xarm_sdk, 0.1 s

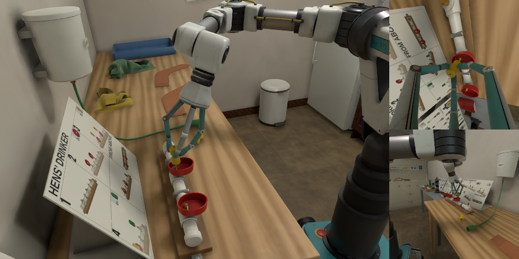R 620 20 128, 40 23 -89, -80 57 -21, 23, tips 0 -19 198, 14 8 198, -16 9 198. Base. Camera 573 650 587, -1 -85 -53, -100 5 -6
arm.set_servo_cartesian([620.0, 20.1, 128.3, -166.5, 24.2, -119.8])
arm.set_gripper_position(111)
arm.move_thumb(0.0, -18.8, 198.0)
arm.move_index(14.2, 7.6, 198.4)
arm.move_middle(-16.4, 8.7, 198.2)
base.move(0.0, 0.0, 0.0)

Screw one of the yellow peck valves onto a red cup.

arm.set_servo_cartesian([621.3, 20.5, 123.2, -166.5, 24.7, -120.2])
arm.set_gripper_position(37)
arm.move_thumb(-1.0, -9.6, 194.9)
arm.move_index(12.7, 4.7, 197.4)
arm.move_middle(-7.5, -1.4, 194.2)
base.move(0.0, -0.2, 0.0)
